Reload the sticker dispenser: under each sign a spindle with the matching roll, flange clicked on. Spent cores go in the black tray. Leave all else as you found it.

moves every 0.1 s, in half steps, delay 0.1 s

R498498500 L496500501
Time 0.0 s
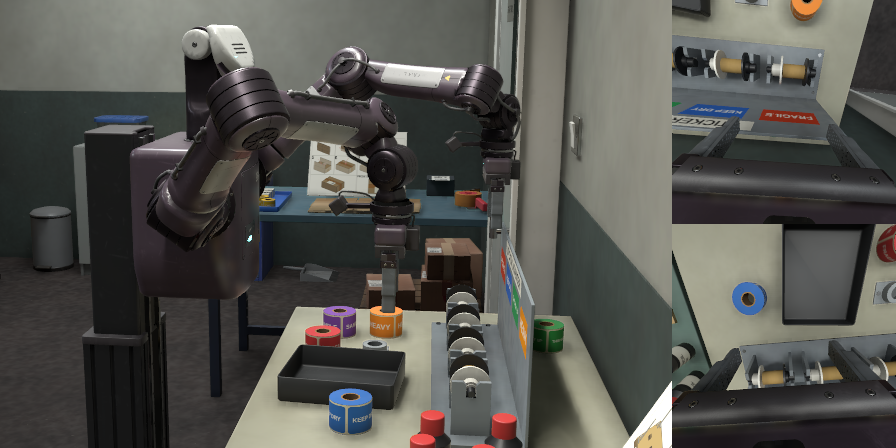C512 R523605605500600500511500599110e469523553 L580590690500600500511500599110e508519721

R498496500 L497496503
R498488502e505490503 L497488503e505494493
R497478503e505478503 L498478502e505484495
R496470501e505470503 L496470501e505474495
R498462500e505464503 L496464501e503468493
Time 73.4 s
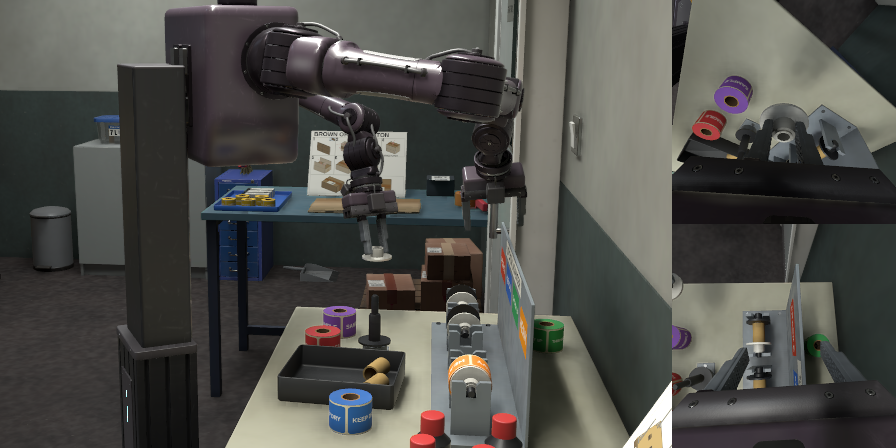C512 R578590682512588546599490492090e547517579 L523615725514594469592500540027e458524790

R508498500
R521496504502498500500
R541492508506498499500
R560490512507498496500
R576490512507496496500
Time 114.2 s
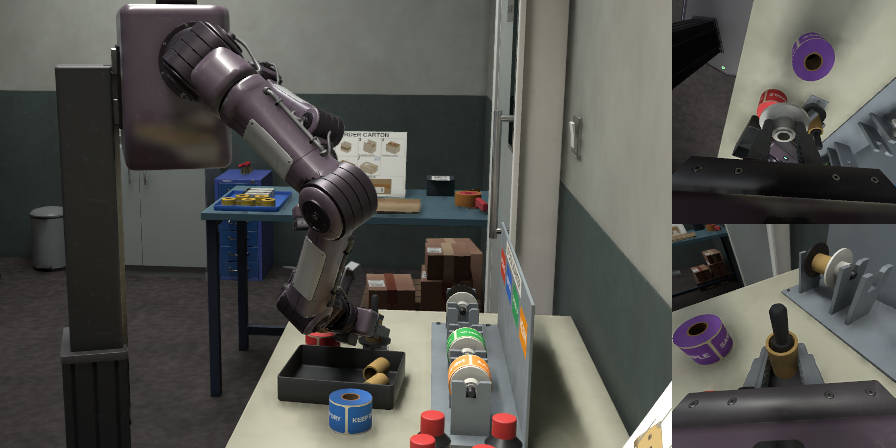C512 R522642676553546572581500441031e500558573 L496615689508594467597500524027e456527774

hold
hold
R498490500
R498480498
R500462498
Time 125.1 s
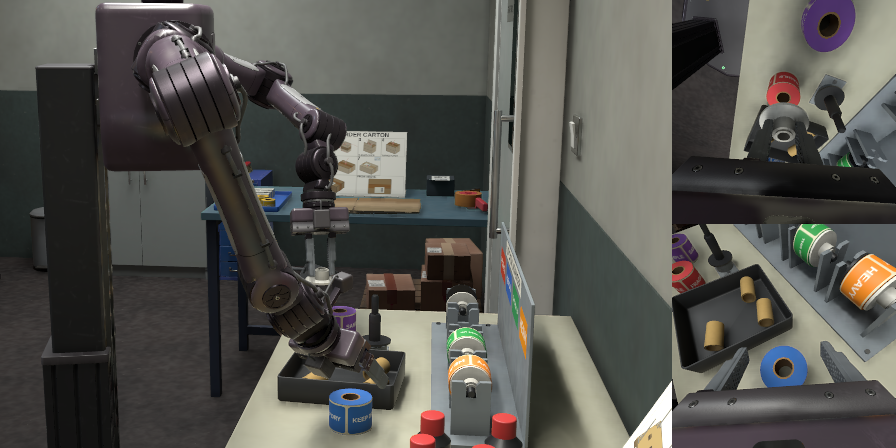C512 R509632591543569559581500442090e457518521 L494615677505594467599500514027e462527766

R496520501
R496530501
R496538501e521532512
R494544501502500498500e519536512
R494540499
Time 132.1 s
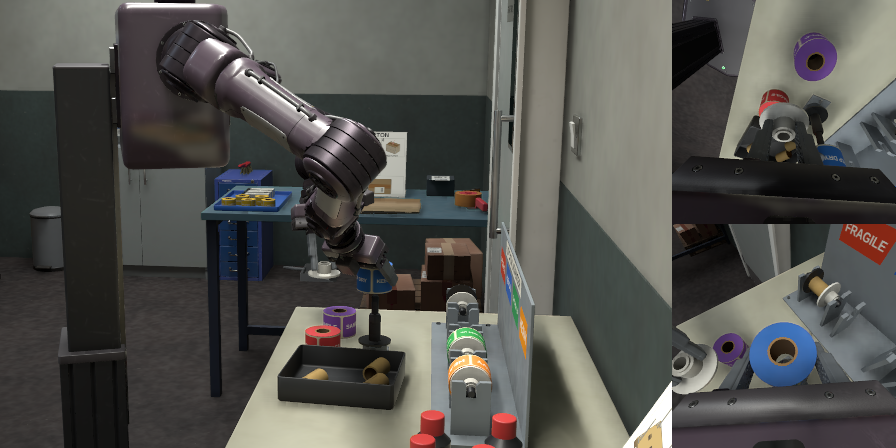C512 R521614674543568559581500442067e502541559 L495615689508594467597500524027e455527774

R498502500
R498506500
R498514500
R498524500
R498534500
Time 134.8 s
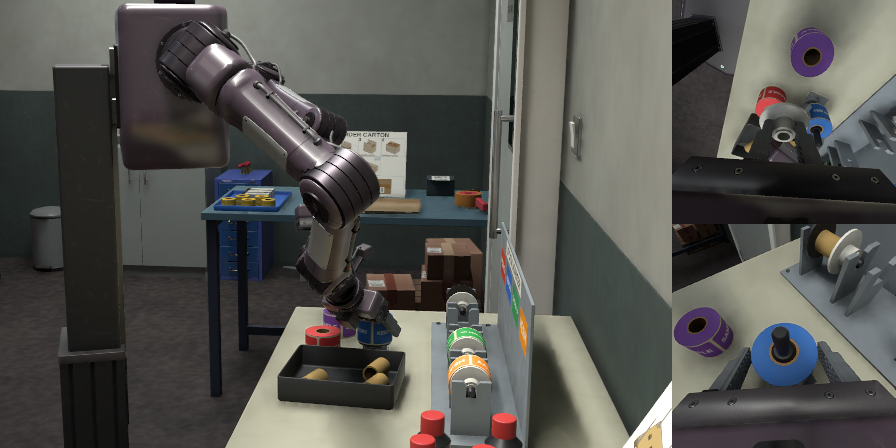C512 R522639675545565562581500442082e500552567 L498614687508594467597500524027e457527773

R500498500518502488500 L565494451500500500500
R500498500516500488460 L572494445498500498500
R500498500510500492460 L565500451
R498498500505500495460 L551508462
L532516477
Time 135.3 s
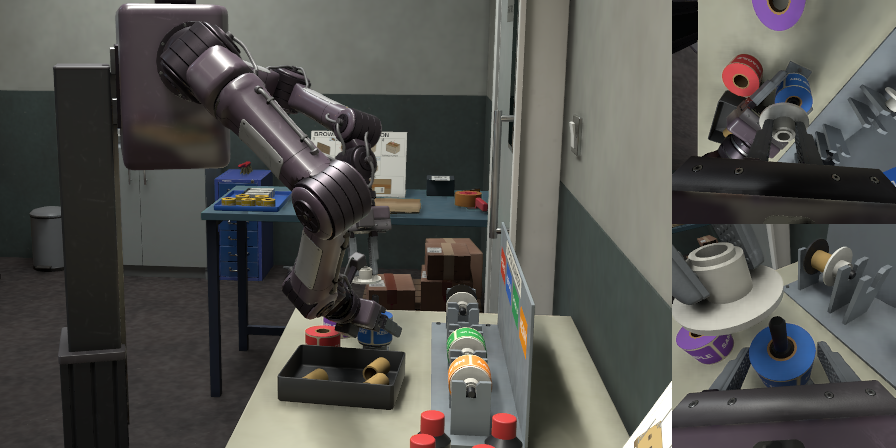C512 R522639675550552569581500441082e497556568 L516614674508594466597500523027e472529761

L516520488
R496498501500500500460 L503516497e508500490
R498498500500500500490 L498510500e505498495
R498498500500500500490
R498498500500500500490
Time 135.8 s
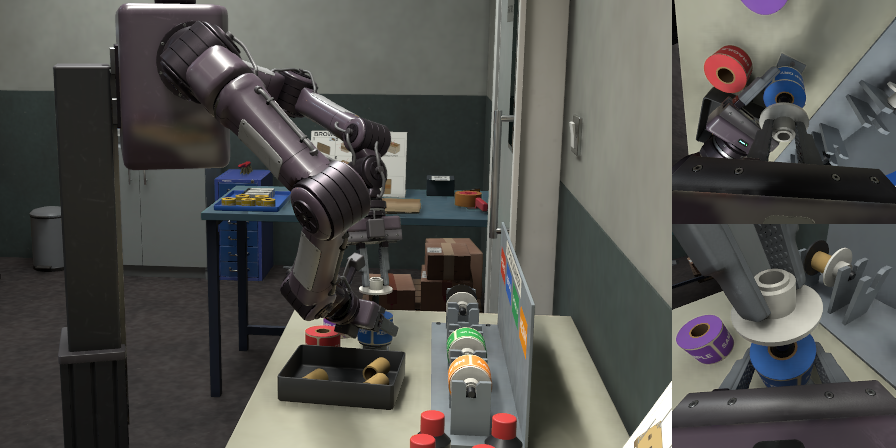C512 R522639675550551569581500441067e497557568 L520618672508594466597500523027e476531756

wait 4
L498500500
hold
L498502500
L498506500
L498508500
L498508500
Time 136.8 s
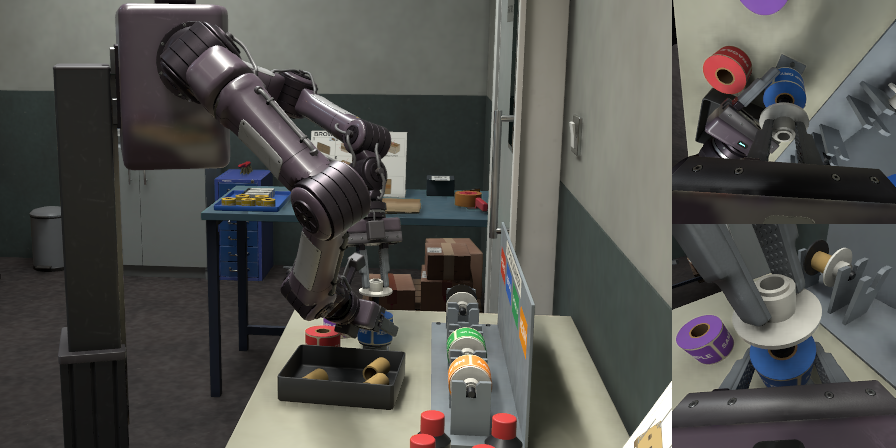C512 R522639675550551569581500441067e497557568 L520619672508594466597500523027e476531756

L498508500
L498510498
L498510498
L498510500
L497510503
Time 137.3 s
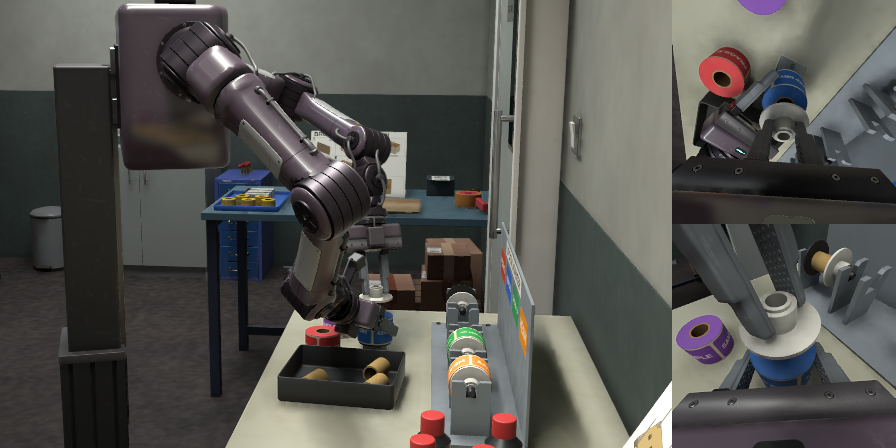C512 R522639675550551569581500441067e497557568 L520622672508594466597500523027e476533755

L496510501
L498510500
L498510500
L498510500
L498510500
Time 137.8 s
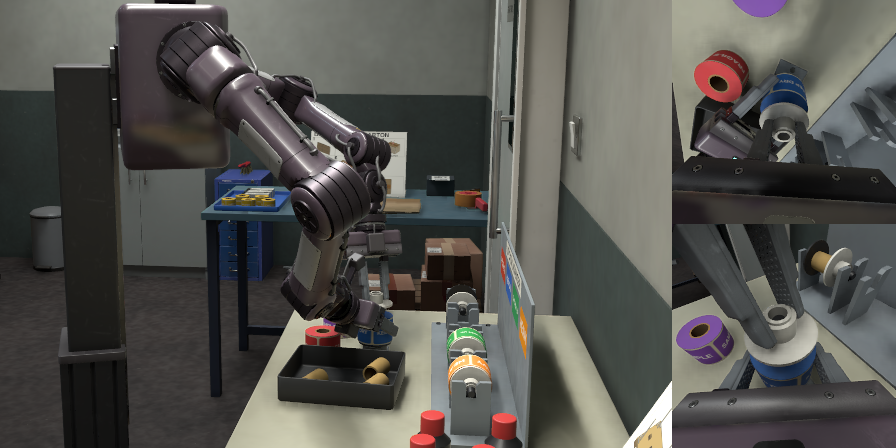C512 R522639675550551569581500441067e497557568 L520625672508594466597500523027e476534755

L498508500
L498508498
L498510498
L496510499
L496510501
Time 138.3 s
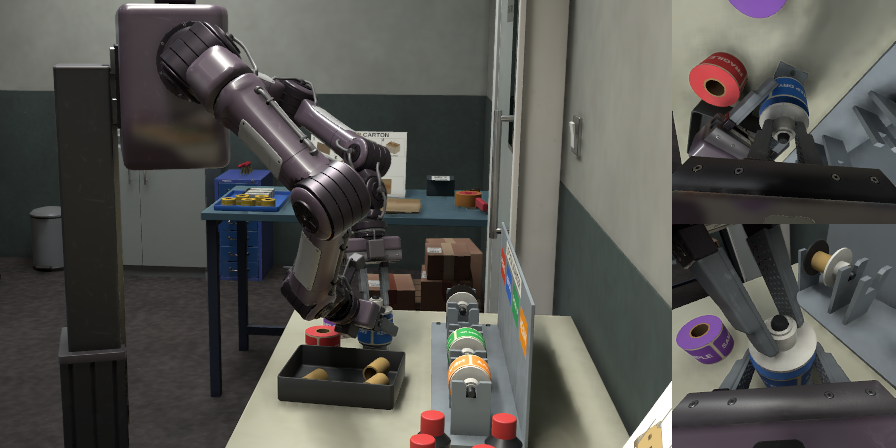C512 R522639675550551569581500441067e497557568 L520628672508594466597500523027e476536754

L498510500
L498512500
L498518500500498500500
R500500500 L498522502
L497526505
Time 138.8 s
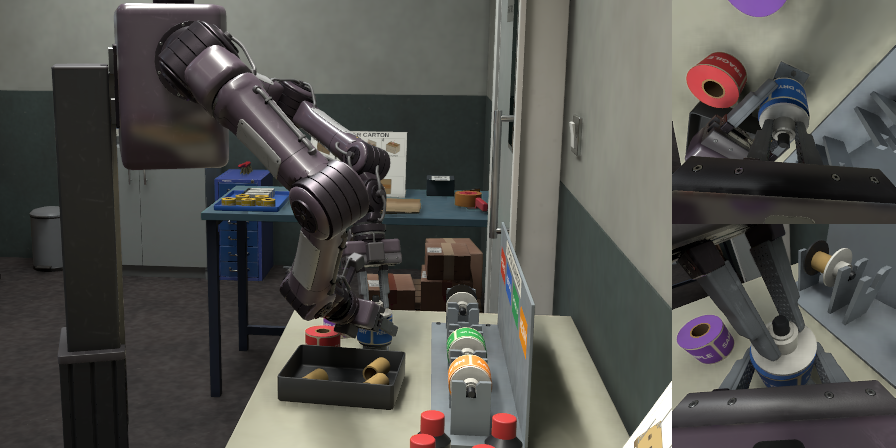C512 R522639675551551569581500441067e497557568 L520629671509593465597500524027e476537753

L497530505502500502500
R500500500 L500500500500500500500
L498498502502500500500
hold
hold
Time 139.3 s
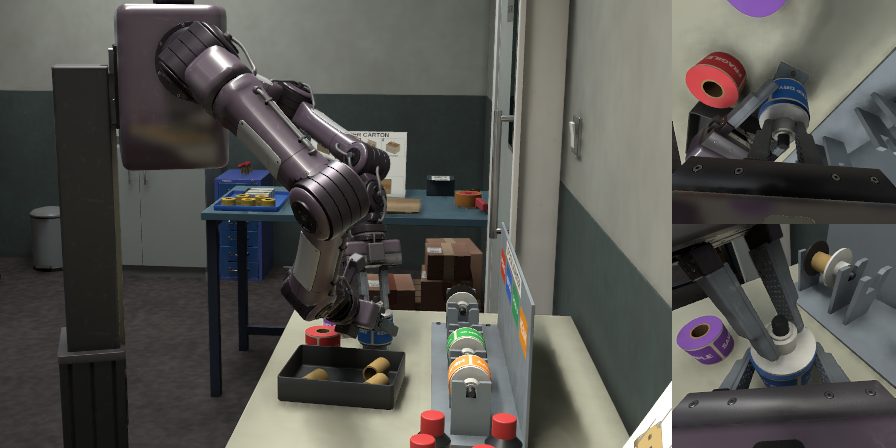C512 R522639675550551570581501441067e497557568 L520630672508593465597501524027e475537754

hold
hold
L497498503502500500500
L497496503
hold
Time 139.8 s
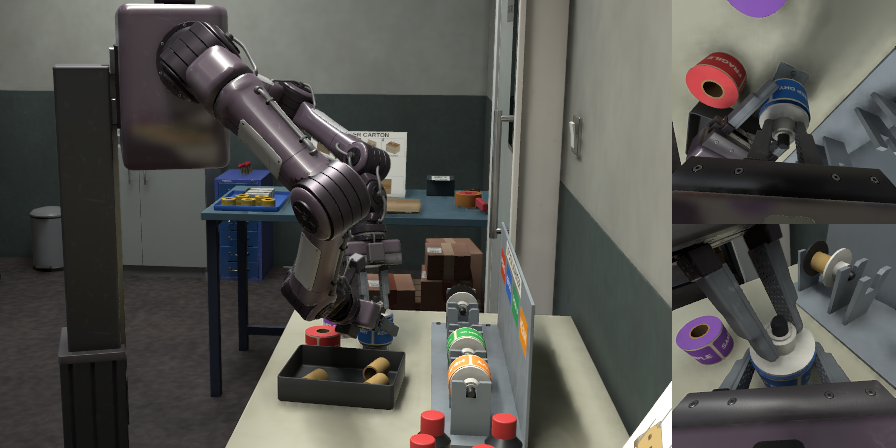C512 R522639675550551570581500441067e497557568 L520630672508593465597500524027e475537754

hold
L498496500502500500521
hold
hold
hold
hold
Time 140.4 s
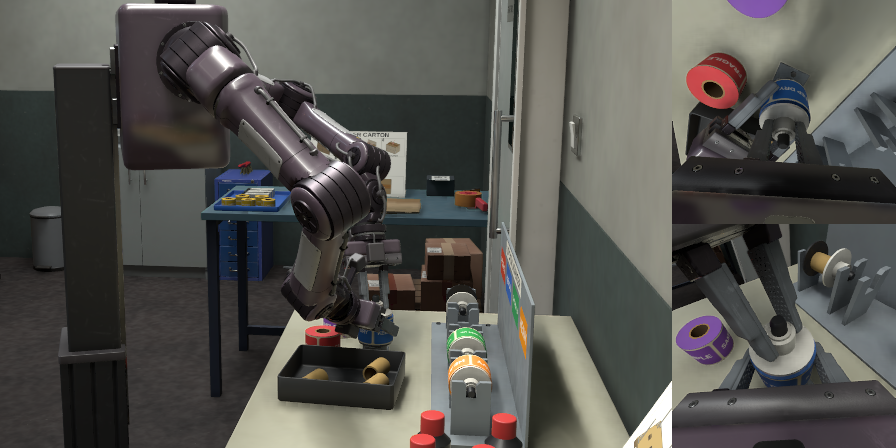C512 R522639675550551570581500441067e497557568 L520630672508594466597500524028e476537754

hold
hold
hold
L498494500
L498486500
L496472501
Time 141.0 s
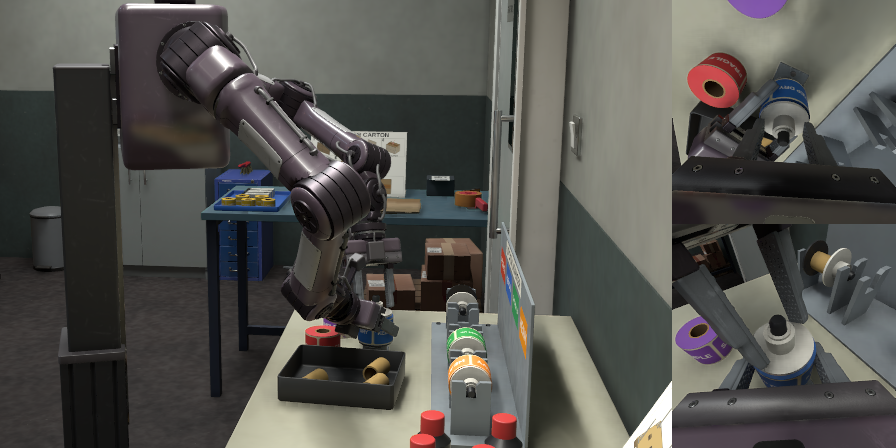C512 R522639675550551569581500441067e497557568 L520629672508594466597500524048e476537754

L495458503
R498498500 L491446514
R498494500 L484440528
R498486500 L471442547
R498472502 L460450568502500502500e455462557
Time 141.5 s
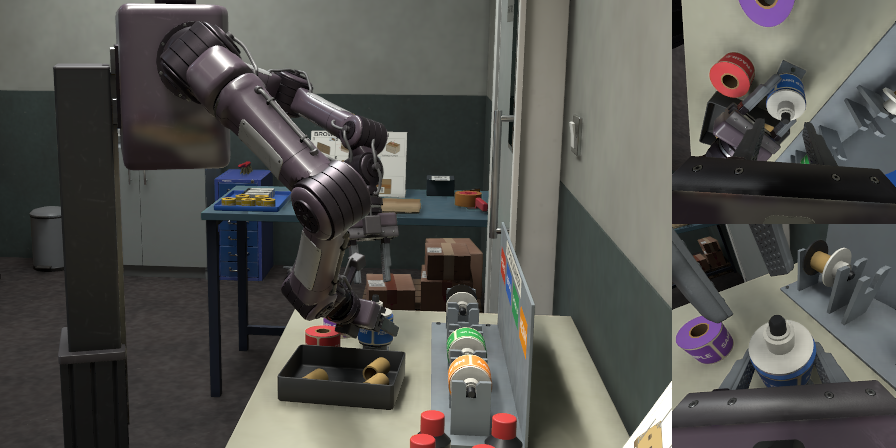C512 R522639675550552569581500441067e497556568 L518616676508594466597500524048e474531759

R500460502502502500500 L453456578e445462559
R500452500503504503500 L455460577e438468554
R505456497508506507500 L461468566
R511464496512512510500 L473478545502500500500
R517476492516516515500 L483488526
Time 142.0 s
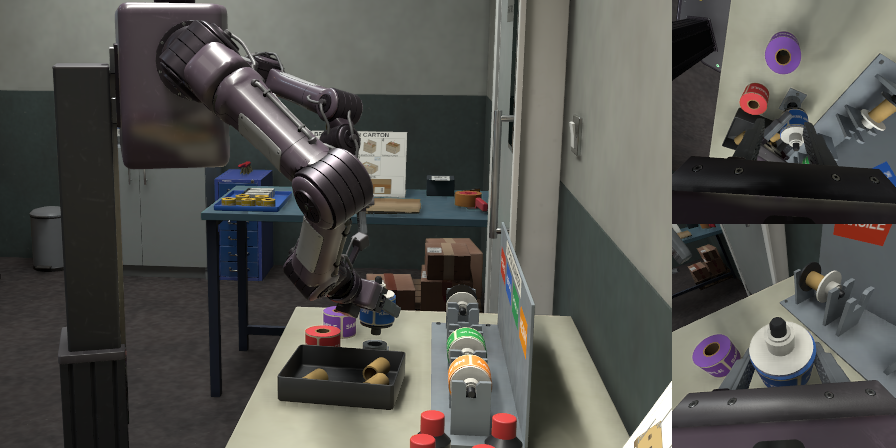C512 R523629675551551569578505438067e498552564 L507605696508594467597500524048e458522774

R523482493520520518500 L494494510
R525488491521522520500 L498498500
R525488491521524520500
R523488491523524520500
R521488491523524520500
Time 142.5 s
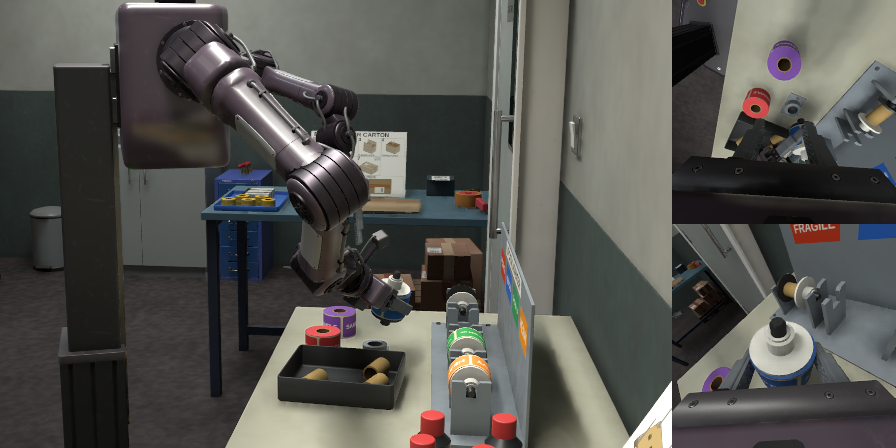C512 R530625673556548567561531427067e496552561 L506604698508594468597500524048e454521776

R523488493521524520500
R523490491521522520500
R523490491521522520500
R525488491521524520500
R525488491521524520500
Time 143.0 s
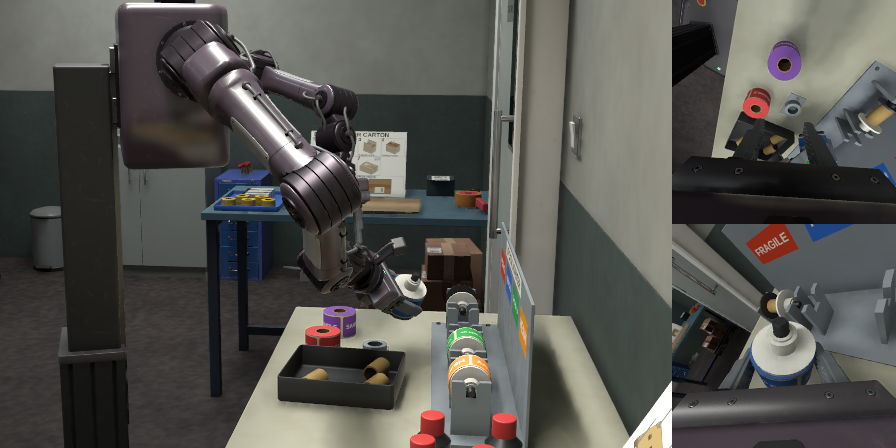C512 R537622671561547564535556425067e494553559 L506604698508594468597500524048e454521776

R523488491523522520500
R523488491523522520500
R523492491521524520500
R523494491521524520500
R523496493521522520500e503502503 L498498500
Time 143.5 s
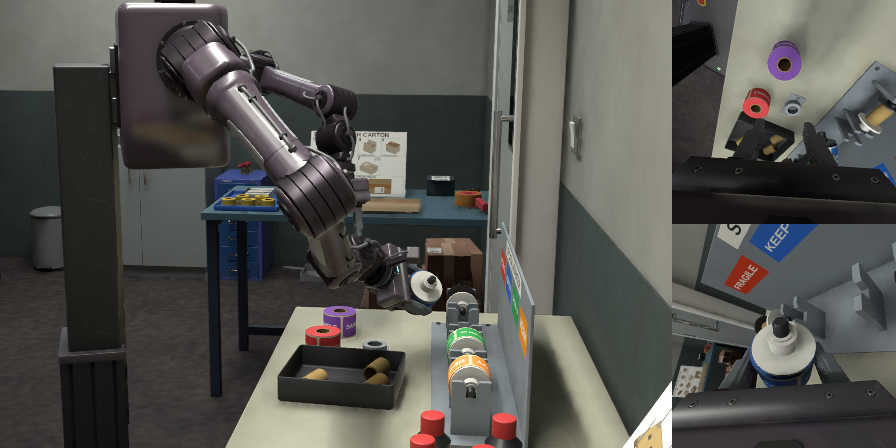C512 R544620668566547559505575434067e492554558 L506604698508594468597500524048e454521776

R523498493521522522500e503502503
R523498493523524520500e501504504
R521500491521524520500e499506504
R523498491521524520500
R523500491521522520500
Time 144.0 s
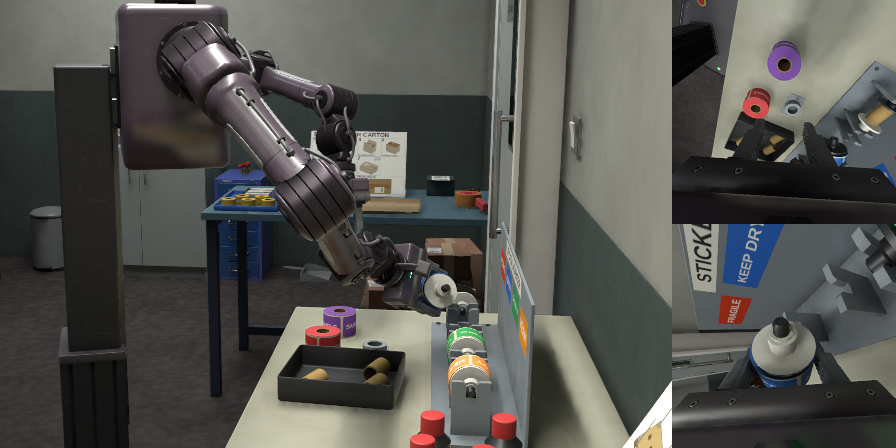C512 R551620666569549553476585453067e492555559 L506604698508594468597500524048e454521776

R523500491521522520500
R521500491521524522500
R521500491523524522500
R523500493523522520500
R523498493521522520500
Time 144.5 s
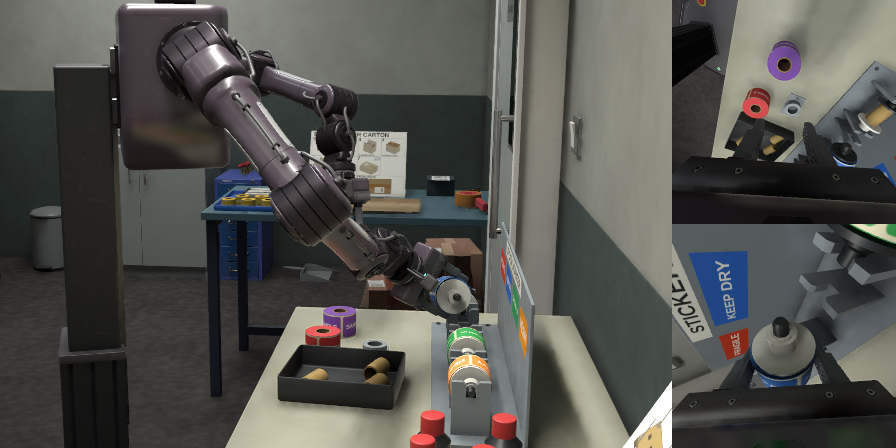C512 R558621664570553549450584479067e490557560 L506604698508594468597500524048e454521776

R519500494521522520500
R519506492518522519500
R515512493516518515500
R509516496512512510500
R505518497507506505500
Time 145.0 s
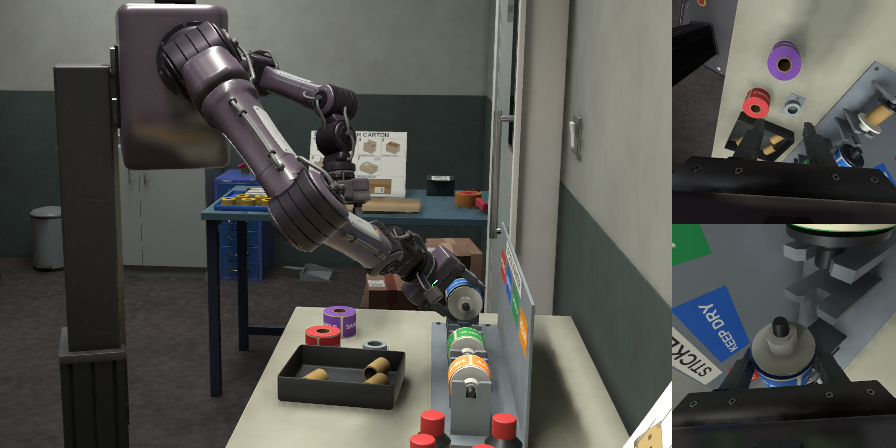C512 R564624663569557545435576504067e489559562 L506604698508594468597500524048e454521776

R502512498502502502500
R498506498
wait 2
R498498500
hold
R498498498
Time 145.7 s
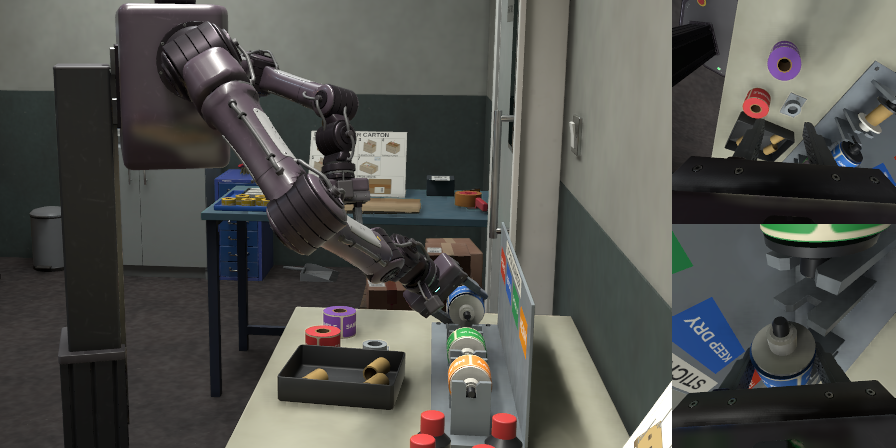C512 R565627663569557545434575507067e489561563 L506604698508594468597500524048e454521776

R498500498
R495504497
R495508497500502500500
R495512497
R496516499
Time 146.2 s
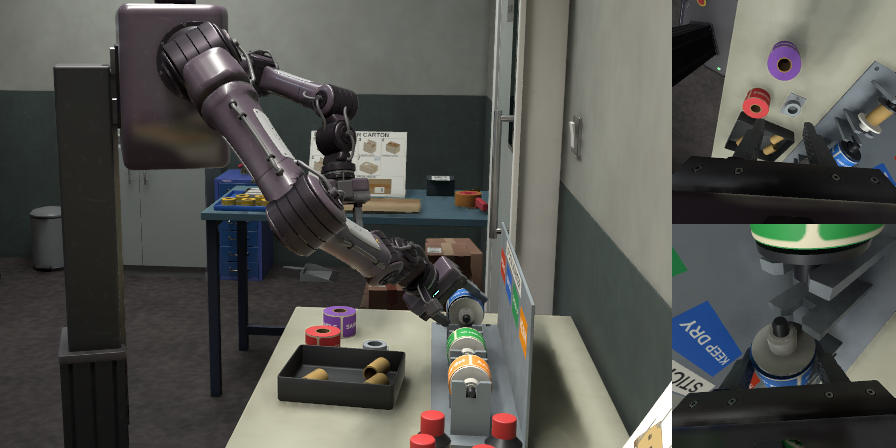C512 R564628662569557544434574507067e488561563 L506604698508594468597500524048e454521776

R496518499
R498520498
R498518498
R498514498
R496510499
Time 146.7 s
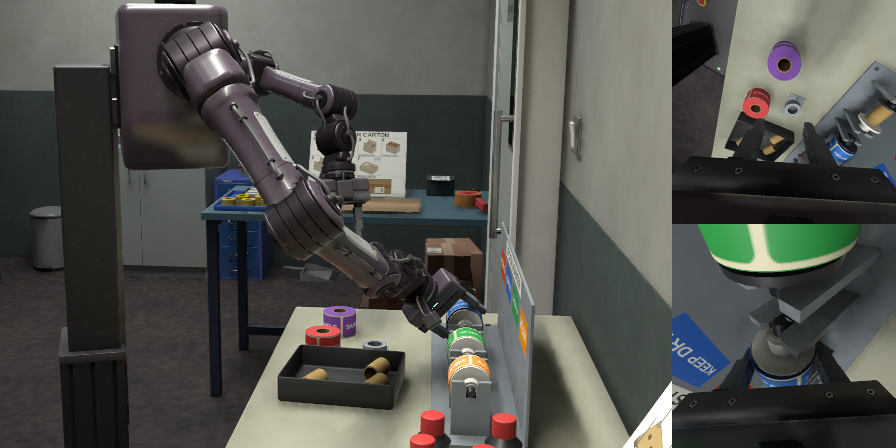C512 R564634662569557544434574507067e488563566 L506604698508594468597500524048e454521776

R498506498
R498502498500500500515
hold
hold
hold
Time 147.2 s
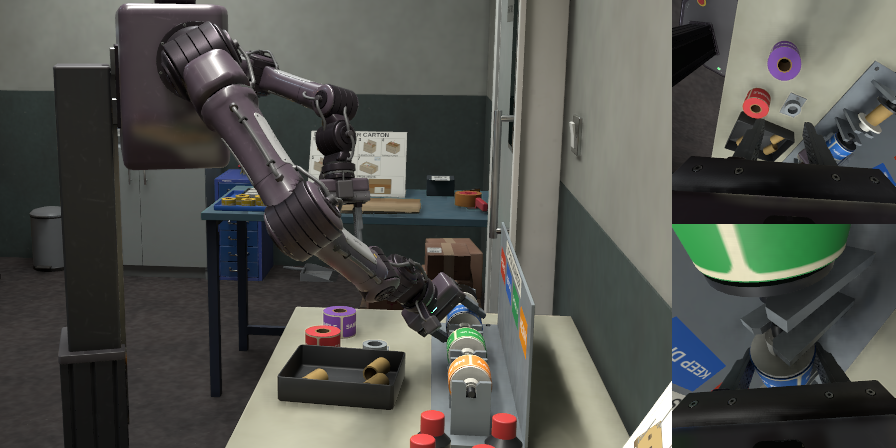C512 R564636662569557544434574507067e487564566 L506604698508594468597500524048e454521776

hold
hold
hold
hold
hold
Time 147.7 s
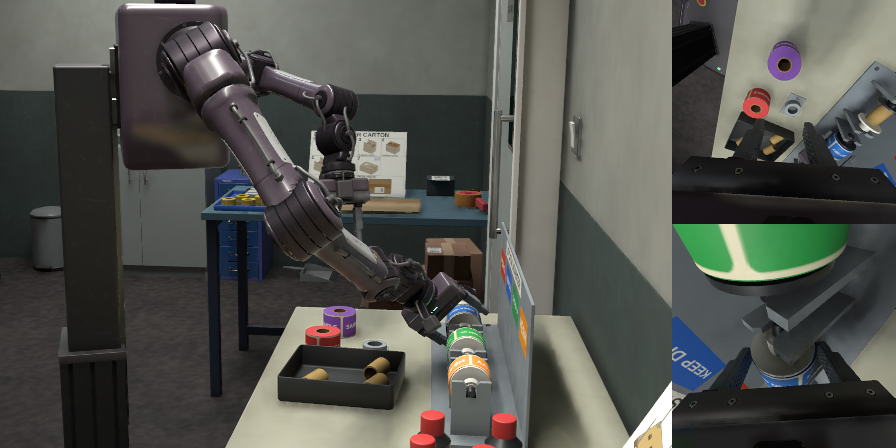C512 R564635662569557544434574507082e488564566 L506604698508594468597500524048e454521776

hold
R498500498
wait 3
R491492496
R483486489
R471476482
R460468476e492478465
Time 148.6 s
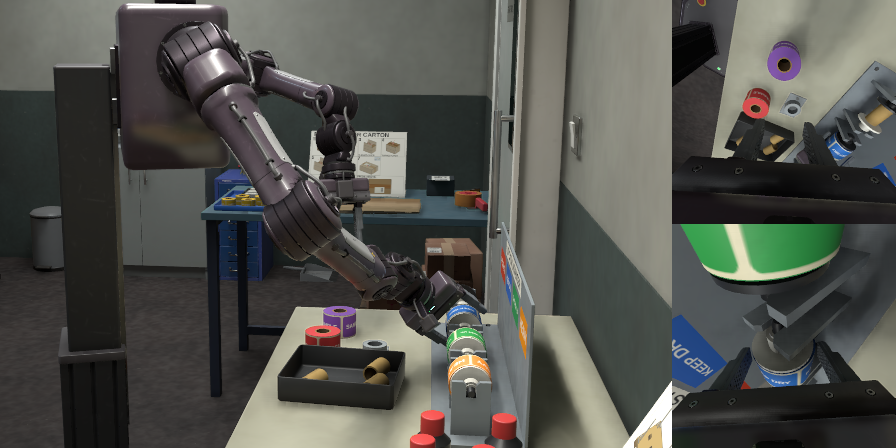C512 R562634661569557544434574507082e487563564 L506604698508594468597500524048e454521776

R452462478
R455460489500502500470
R467470517
R484480549498502500500
R499490578496504501500
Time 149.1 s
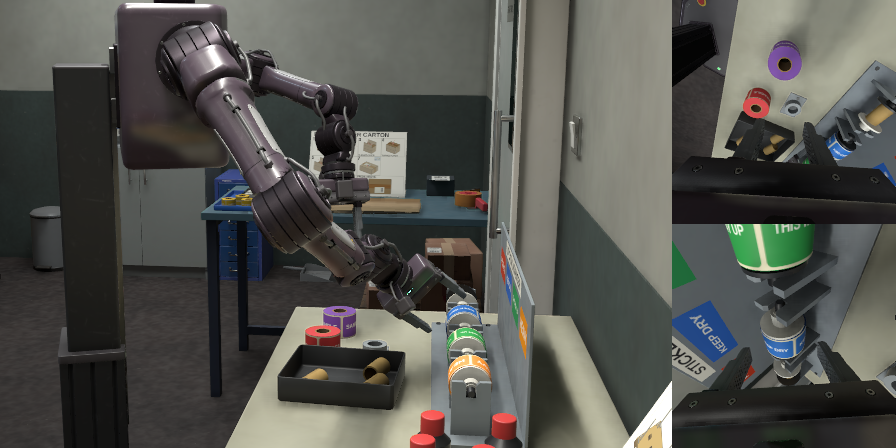C512 R552625658569558543433574507078e484559557 L505604698508594468597500524048e454521776

R509496596
R512498602498504498500
R513502596496504499500
R511504579e522516583
R513504559498502500500
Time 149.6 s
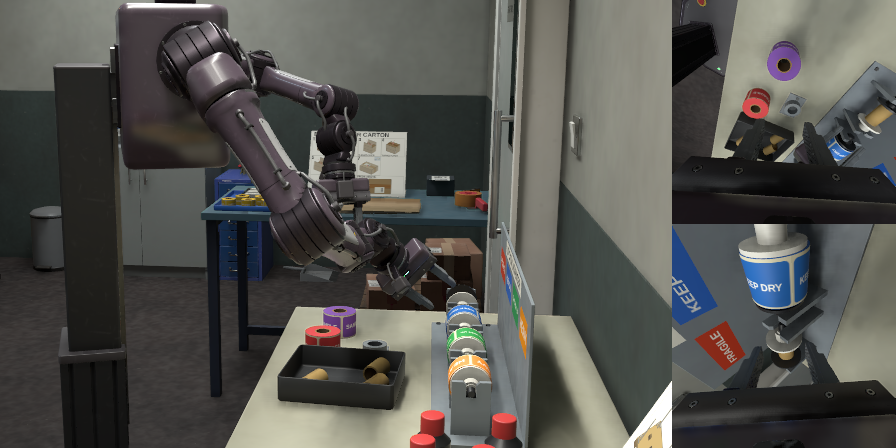C512 R554625683571559539434575507052e489569579 L506604698508594468597500524048e454521776

R511504532
R507504515
R503502503
R500500498
hold
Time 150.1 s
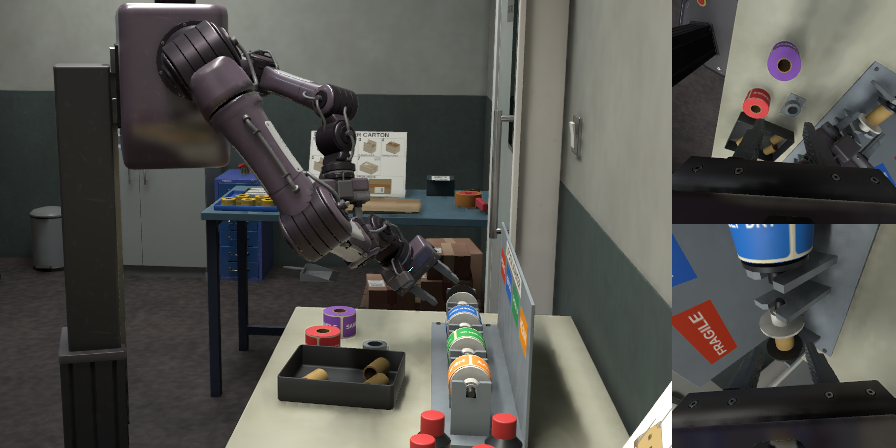C512 R557626693571560538434574507052e491570589 L506604698508594468597500524048e454521776

hold
hold
R504502499
R509508502
R518516508
R528522514
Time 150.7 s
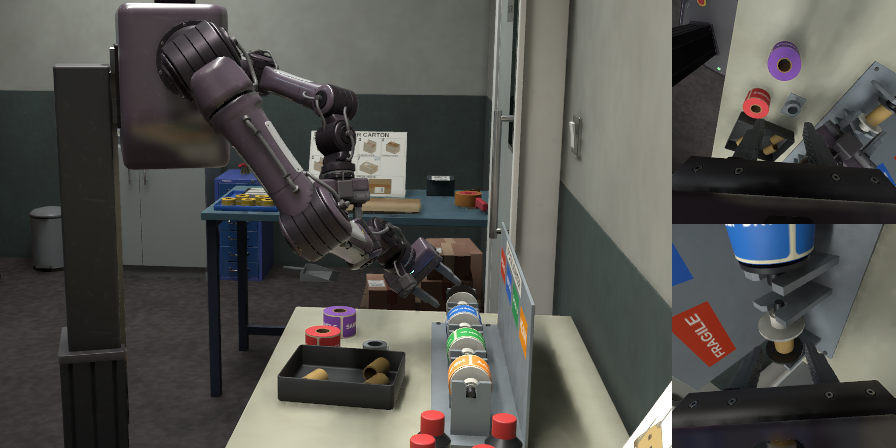C512 R558628694571560538434574507052e492570590 L506604698508594468597500524048e454521776

R534526517
R534528517
R528524514
R521516510500500500473
R511508504
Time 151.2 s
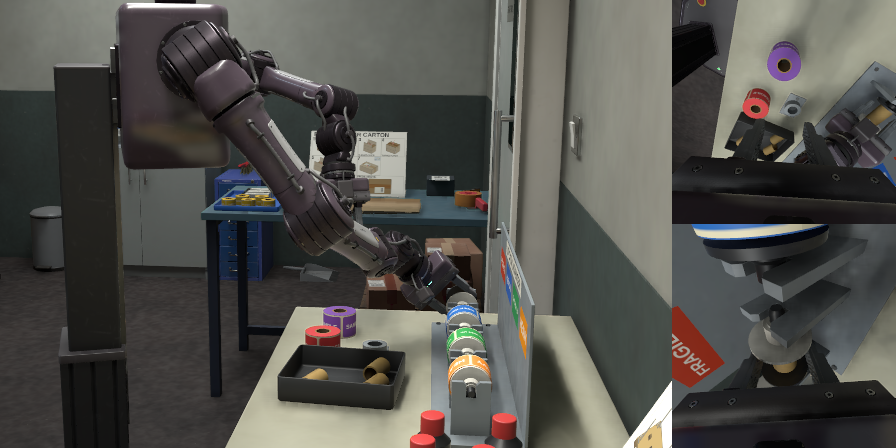C512 R567635699571560538434574507052e492570600 L506604698508594468597500524048e454521776

R506504501
hold
hold
hold
hold
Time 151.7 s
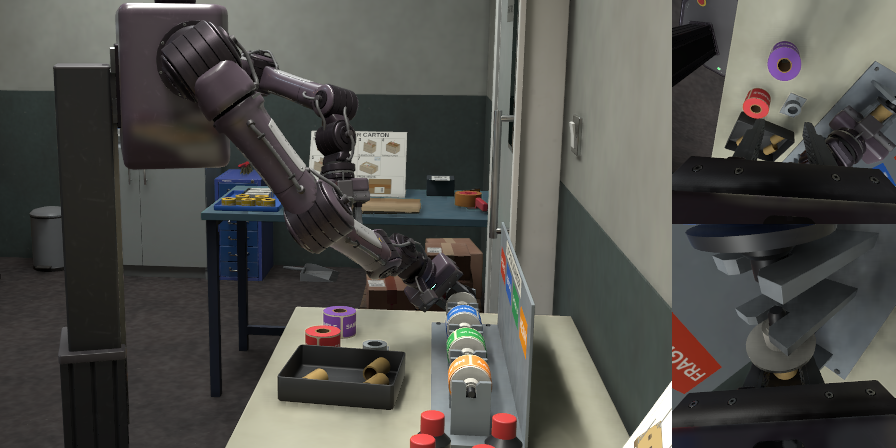C512 R569636699571560538433574507031e493570603 L506604698508594468597500524048e454521776

R497498497502500500492
hold
R499498496500500500500
hold
R500496498
R498492498
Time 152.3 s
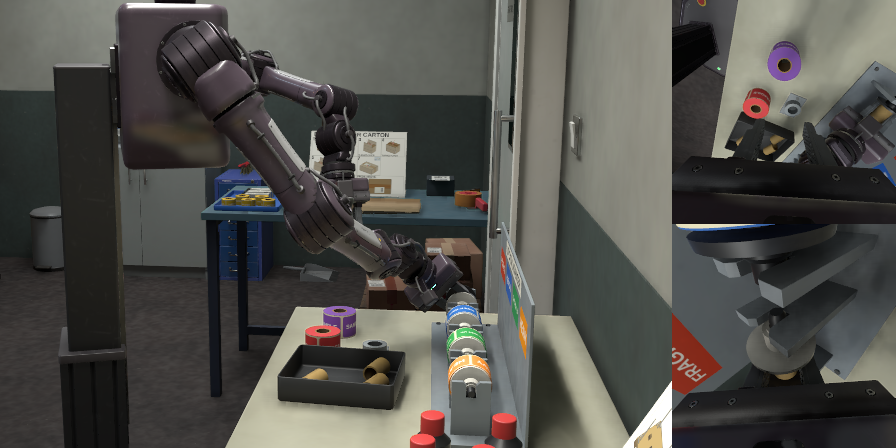C512 R569636699571560538433574507031e493570603 L506604698508594468597500524048e454521776

R498484498
R498472498
R498458498
R497450497500498498500
R496450491497496497500
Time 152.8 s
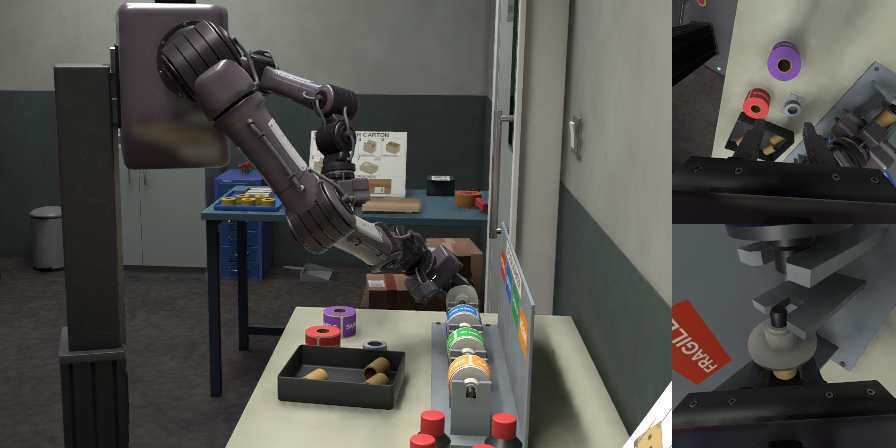C512 R569631699571560538433574507031e493569600 L506604698508594468597500524048e454521776

R493458487492492491500
R488468482487488488500
R485478477484482483500
R484486473481478480500
R481490471479476480500
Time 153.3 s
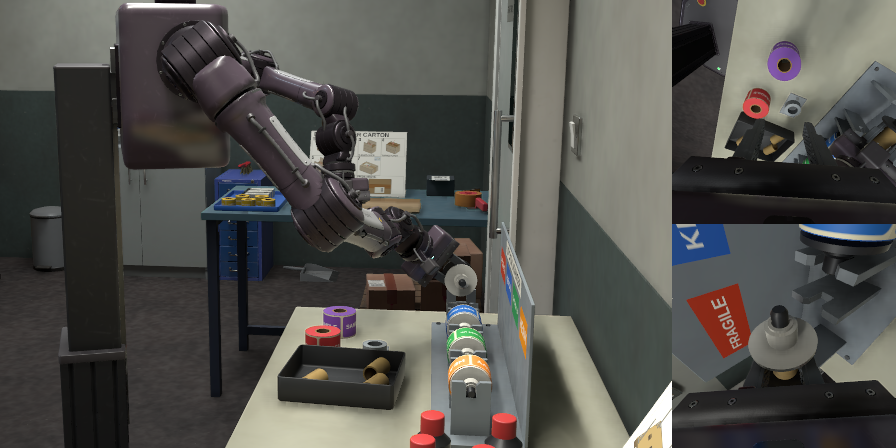C512 R567621696572557540441580494031e496566592 L506604698508594468597500524048e454521776

R480490472479476480500
R481488471479478478500e519472467
R481490471479478478500
R481490471479476480500
R481490471479476480500
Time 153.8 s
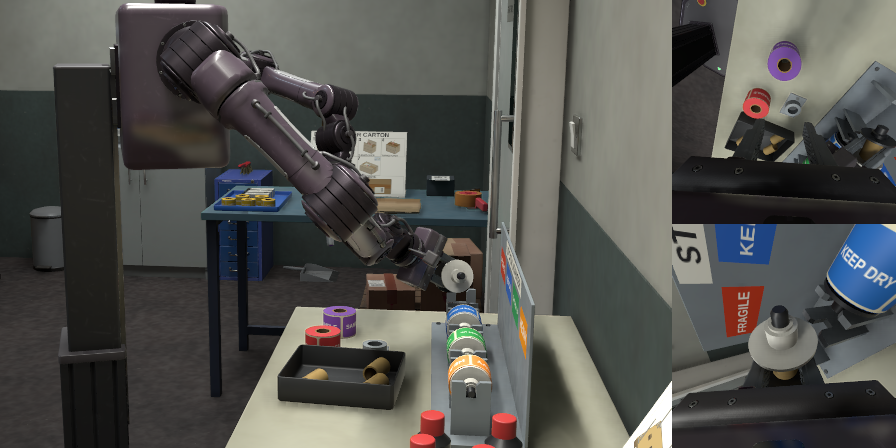C512 R562618688574550545462586466031e501560581 L506604698508594468597500524048e454521776

R480488472479478478500
R480488472479478478500
R480490474479476478500
R478492474479476480500
R475496479479478480500
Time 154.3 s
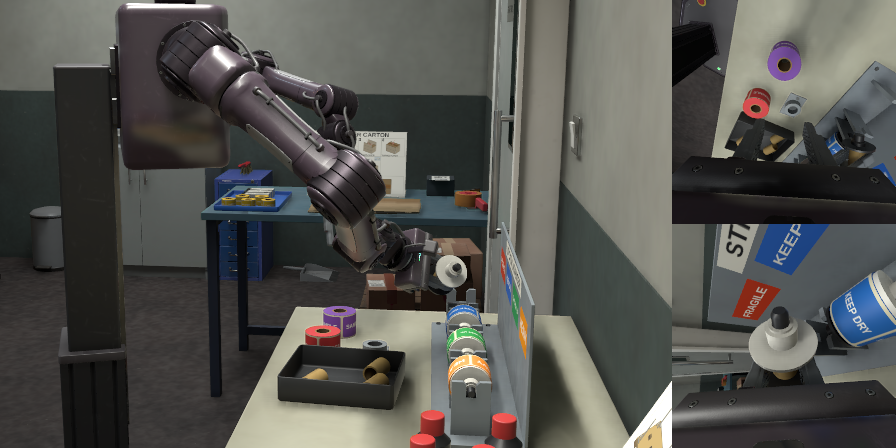C512 R557616681572545552490581443031e503553573 L506604698508594468597500524048e454521776

R472502484477478478500
R467508491479476478500
R466512495479476480500
R463514498479478480500
R461514498479478478500
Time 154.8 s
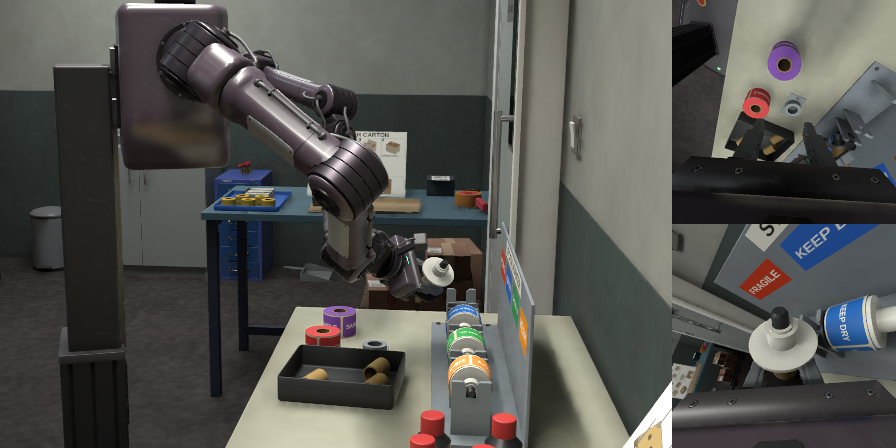C512 R549617677569542559520567428031e503549569 L506604698508594468597500524048e454521776

R461514498479476478500
R461514498479476480500e508494507
R460516496479478480500e508494507
R460516496479478480500
R463516498479476480500
